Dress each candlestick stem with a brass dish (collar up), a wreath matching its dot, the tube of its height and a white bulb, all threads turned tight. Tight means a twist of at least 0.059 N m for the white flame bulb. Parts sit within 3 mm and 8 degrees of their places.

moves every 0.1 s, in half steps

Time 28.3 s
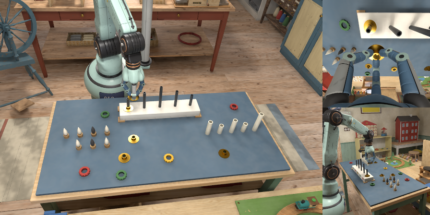C544 R483686460499600499594500465016t500484646i514508646m486508646e443587527

R566500577
R551510558
R532514533
R515514513
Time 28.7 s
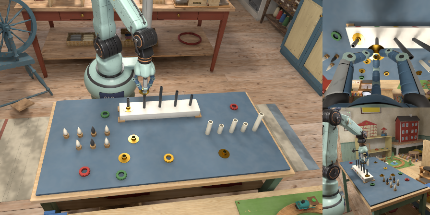C544 R492688471499600499594500465016t500484646i514508646m486508646e441587530

hold
R502502500500500498500
hold
Rt500510495i489491493m512495494
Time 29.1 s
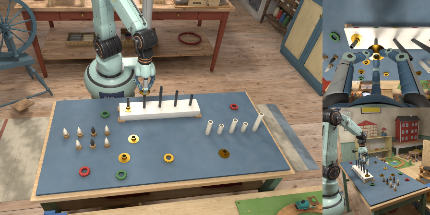C544 R493689471500600499594499465016t500484646i514508646m486508646e441587530

hold
hold
R498502500
R498506500
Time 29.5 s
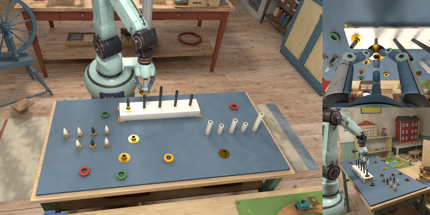C544 R493689471500600499594499465016t500484646i514508646m487508646e441587530

R500508500
R500510500
R500510500
R500506500
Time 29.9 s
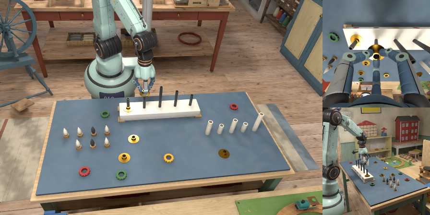C544 R493691471500600499594499465016t500484646i514508646m487508646e442587529

hold
Rt500510496i488493493m511493494
hold
R500504500
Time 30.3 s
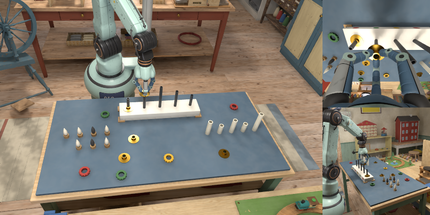C544 R493692471500600499594499465016t500484646i514508646m486508646e442587529

R500520500
R500540498502500500500
R500554498
R500562500
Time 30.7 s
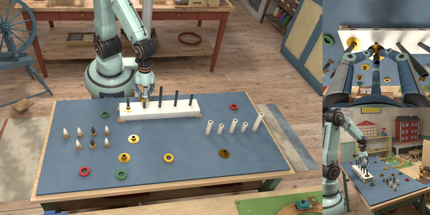C544 R493701471500600500594500465016t500484646i514508646m486508646e445588525

R500564500
R500562500500500500500
R500546500
R500530500t500508496i491494495m509496496
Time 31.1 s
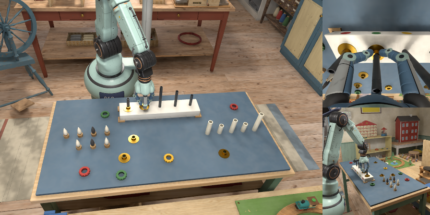C544 R493712471500600500594500465016t500484646i514508646m486508646e450590518

R500514500500498500500t500503499i497498499m503498499
R500504500500496500500t500499500i501501500m499500500
Rt500497500i503501500m497501500
Rt500495500i504502500m496502500
